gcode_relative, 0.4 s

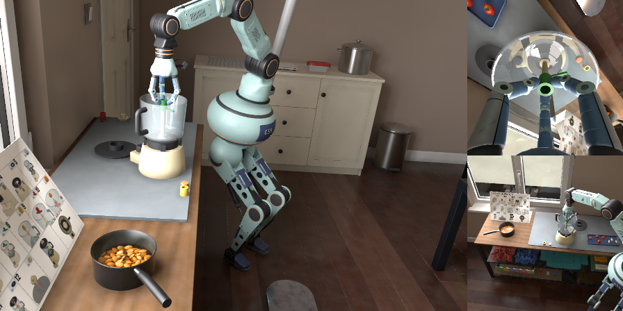R -55 -620 277, 1 -1 -100, 78 -63 1, 21, tips 0 -18 146, 17 9 145, -16 9 146. Base. Camera 931 -1665 694, -50 77 -39, 82 57 9

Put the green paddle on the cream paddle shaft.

G91 G1 X-0.5 Y0.0 Z-29.6 A0.0 B0.0 C0.0 S6.3
